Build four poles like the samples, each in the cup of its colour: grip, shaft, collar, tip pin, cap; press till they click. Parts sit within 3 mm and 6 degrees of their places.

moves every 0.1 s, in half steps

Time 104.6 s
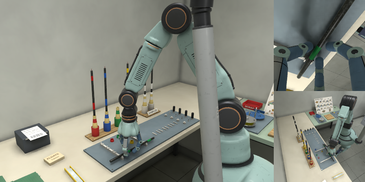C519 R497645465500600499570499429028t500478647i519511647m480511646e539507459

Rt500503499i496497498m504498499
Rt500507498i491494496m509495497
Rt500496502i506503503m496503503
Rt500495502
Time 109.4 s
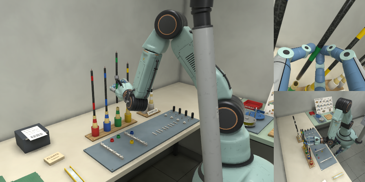C519 R480592534461498592592501539006t500484647i506505645m494505646e536512467

hold
R502502501m509493494
R502508501499500497500
R501518503
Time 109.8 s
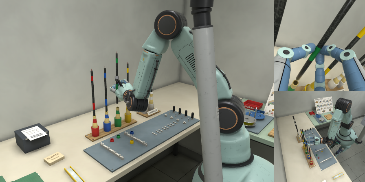C519 R480593534461499592592500539006t500483647i506505645m494505646e535512467

R501524503498500499500
R502526501498500499500
R502520501
R502514501
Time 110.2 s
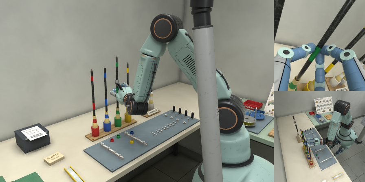C519 R481598534461500592592500539006t500483647i506505645m494505646e532515469

R500510500
R500508500
hold
hold
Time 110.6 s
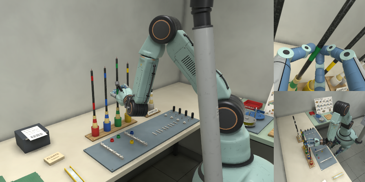C519 R481599534461500592592500539006t500483647i506505645m494505646e531516469

R500508500
R500518500t500512494i489492493m513491492
R500524500t500513494i488492492m514491491
R500528500
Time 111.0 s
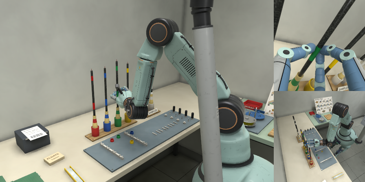C519 R481603534461500592592500539005t500484647i506505645m494505646e528519471

R500528500
R500528500
R500522500
R500514500
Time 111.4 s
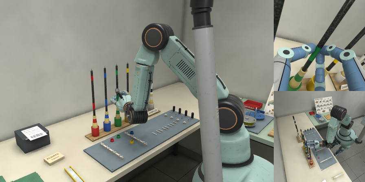C519 R480608535461500592592500539005t500484647i506505645m494505645e524523473

R500508500
hold
R500504500
hold
Rt500510495i490494494m509493493
Rt500503499i497498498m503497498
R503502499t500499500i501501500m499501500
Rt500497500i503502500m497502500
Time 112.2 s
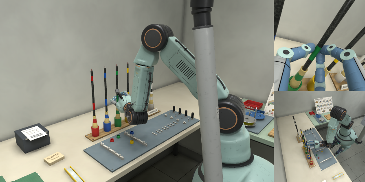C519 R481609534461500592592500539007t500482647i508506645m494506646e524524473

R502500497t500495500i504502500m496502500
R508500481501500498500t500487500i513507501m485507501
R514500466500500500500t500490499i513507501m485507501
R516500462493504510500t500496499i511506501m487506501
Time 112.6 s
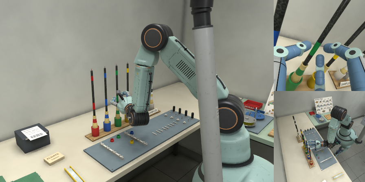C519 R482609531461500592592500539029t500472647i517511646m484511646e524524471

R514502469485508521500t500501500i506503501
R511506476477510533500
R512508479471514543500
R511508481466518550500i501500500
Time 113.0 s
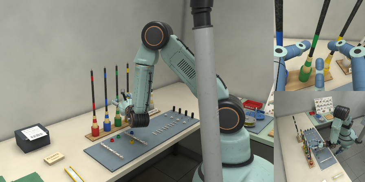C519 R485610525467506594591528530037t500473647i522514647m477514647e524521466

R510508482463522555500
R510510485463524557500
R510510485466526557500
R509510487466528557500
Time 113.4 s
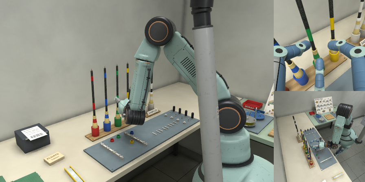C519 R488613521478519596573568503038t500473647i523514647m477514647e526517462

R507508486466530557500
R507510486467530555500
R507510486470532555500
R507510486472534556500
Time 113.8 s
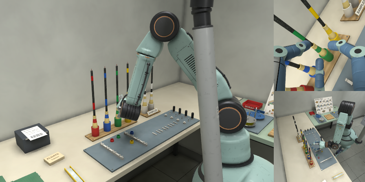C519 R490615518488534593535589471038t500473647i523514647m477514647e530513459

R507510486472536556500
R507510486473538554500
R506510487474540552500
R506510487475542551500
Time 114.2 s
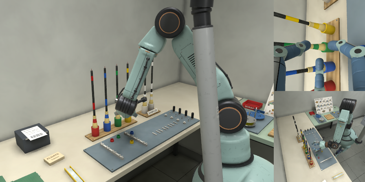C519 R492618515496549587486586451038t500473647i523514647m477514647e534510458

R506510485477544552500
R506508485478544550500
R506508485479546549500
R506508487482548548500
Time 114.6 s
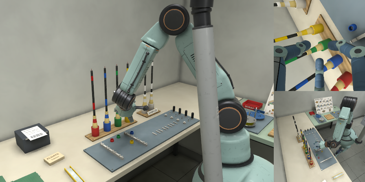C519 R493620511503562578439563452038t500473647i523514647m477514647e538508458

R505510486482550548500
R505510486481552545500
R506508485482552544500
R506508485483554542500
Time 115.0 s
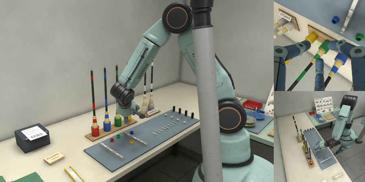C519 R494623507507573568408531476038t500473647i523514647m477514647e540506458

R506508485483556542500
R503508485485556540500
R505508486486558539500
R506508485485560536500
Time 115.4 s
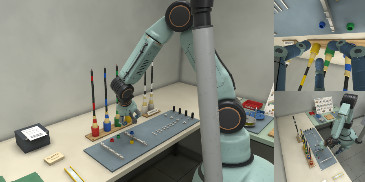C519 R496625504509583555401499517038t500473647i523514647m477514647e543505459

R504508483486560534500
R503508485486562531500
R503508485486564531500
R505508486485564529500
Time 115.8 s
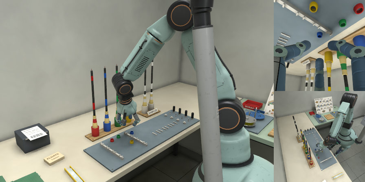C519 R496627500510590542423480561038t500473647i523514647m477514647e545504459

R506508485486562527500
R504508483486564524500
R503508485486566524500
R502510487485566521500
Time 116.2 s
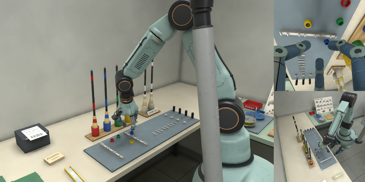C519 R497629496509596528466477591038t500473647i523514647m477514647e546504461

R503510485485566519500
R503510485486566517500
R503508485486566517500
R502510487485566514500
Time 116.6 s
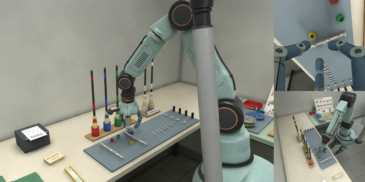C519 R498631492506599513518486597038t500473647i523514647m477514647e547504462

R502512487485564511500
R501516488486558510500
R501516491490548508500
R502522494492534504500
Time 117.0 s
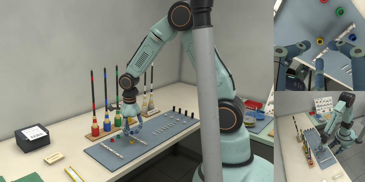C519 R498634489502600502559497581038t500473647i523514647m477514647e547505464

R501528496496518502500
R501520498
R500506500500502500500
hold
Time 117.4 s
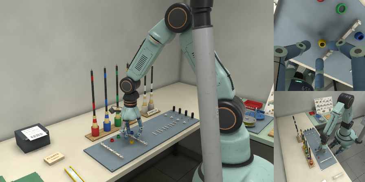C519 R498638489501600500566499575038t500473647i523514647m477514647e545506465

hold
R500512500
R499524497499500502500
R498530499
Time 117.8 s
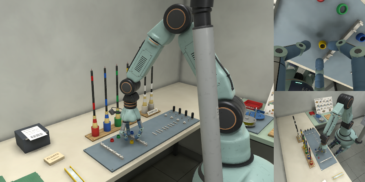C519 R498641488500600500566500575038t500473647i523514647m477514647e543507466

R500530500
R500526500
R500518500
R500510500
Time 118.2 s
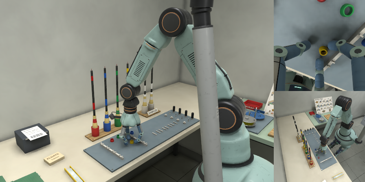C519 R497646489500600500566500575038t500473647i523514647m477514647e539510468

hold
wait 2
Ri497498501m503498501
hold
hold
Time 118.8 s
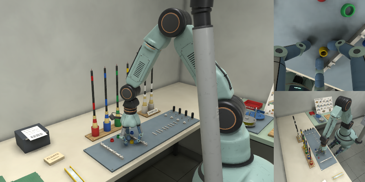C519 R497647489500600500566500575035t500473647i522513647m478513647e539510469

Ri497498501m503498501
Ri497498501m503498501
hold
Ri497498501m503498501
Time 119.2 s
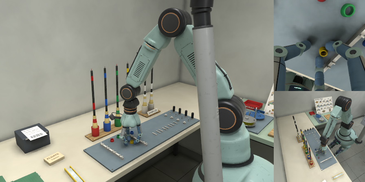C519 R497647489500600500566500575031t500473647i519511648m481511649e539510469

Ri497498501m503498501
Ri497498500m503498500
Ri496498500m504497500
Ri495497499m504497499
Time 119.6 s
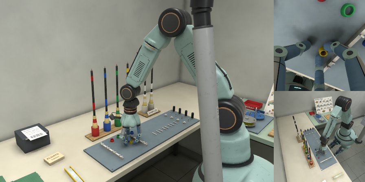C519 R497647489500600500566500575026t500473647i516509649m484509649e539510469

Ri495497499m505497499
Ri494497498
R500496500
R501480498i495499499
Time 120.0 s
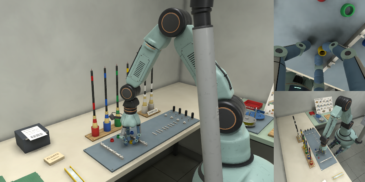C519 R497646489500600500566500575024t500473647i514507649m485507650e539510468

R502458501500498500500i495500499
R503434514500488500500
R501418530500478500500
R500406546501470498500
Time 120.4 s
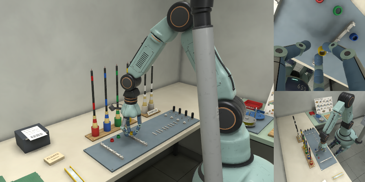C519 R498633492500600500559500580024t500473647i514507650m485507650e548504465

R501396556499462497500
R501394559498458499500
R500394560500456500500
R500392563501454498500
